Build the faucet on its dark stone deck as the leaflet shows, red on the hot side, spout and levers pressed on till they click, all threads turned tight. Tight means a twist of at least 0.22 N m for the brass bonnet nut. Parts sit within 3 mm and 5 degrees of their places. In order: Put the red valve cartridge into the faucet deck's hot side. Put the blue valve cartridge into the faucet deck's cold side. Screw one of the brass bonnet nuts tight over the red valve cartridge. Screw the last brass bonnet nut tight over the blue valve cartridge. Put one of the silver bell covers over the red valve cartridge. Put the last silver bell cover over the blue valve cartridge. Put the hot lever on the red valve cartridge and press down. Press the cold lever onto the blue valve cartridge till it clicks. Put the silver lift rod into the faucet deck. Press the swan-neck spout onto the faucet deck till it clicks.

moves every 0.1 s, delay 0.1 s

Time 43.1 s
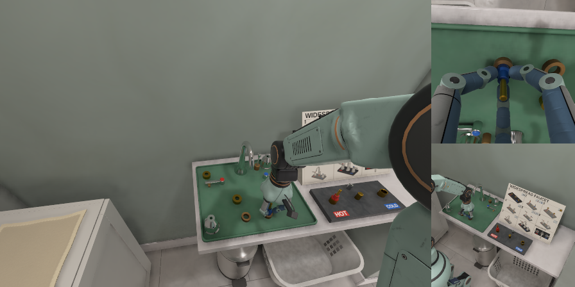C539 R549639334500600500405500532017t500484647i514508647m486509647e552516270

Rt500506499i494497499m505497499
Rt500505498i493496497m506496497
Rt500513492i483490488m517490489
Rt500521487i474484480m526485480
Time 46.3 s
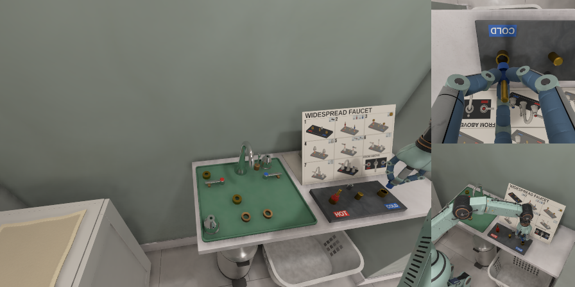C539 R661622351500600500407500537008t500489646i511506647m489507646e599543292

R500505501
R500511502
R500513501i471485477
R500512500
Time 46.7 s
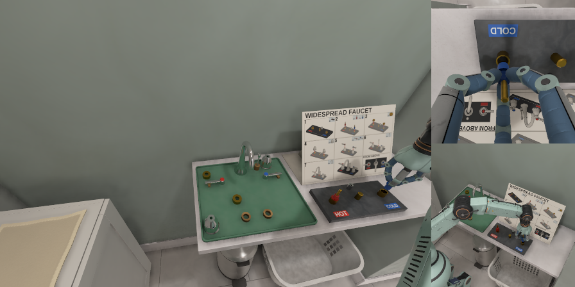C539 R661625351500600500407501537008t500489646i511506647m489507646e600543292

R500509500
R500507500
R500505500
R500505500
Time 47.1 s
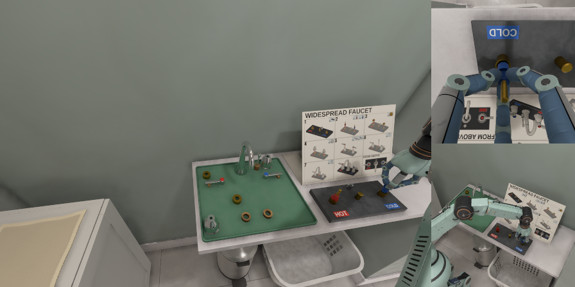C539 R661629351500600500407500537008t500489646i511506646m489507646e600544293

R500507500
R500510500
R500512500
R500513500
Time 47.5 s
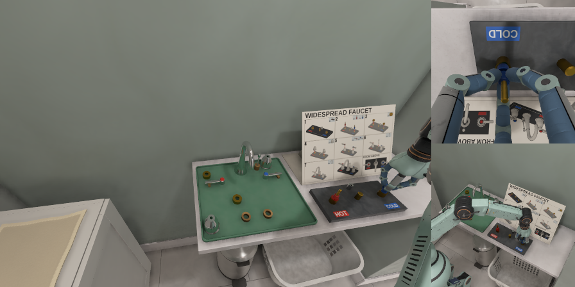C539 R661632351501600500407501537008t500489646i511506646m489506646e600545293

R500514500
R500515500
R500515500
R500516500i473484479
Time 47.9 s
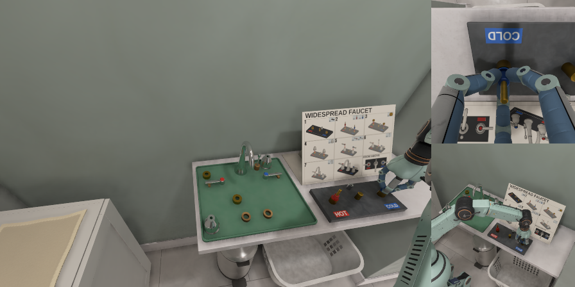C539 R661635351501600500407501537008t500489646i511506646m489506646e601546294

hold
hold
R500508500t500517491i479488486m521488486
R499502500t500506497i492496496m508496496
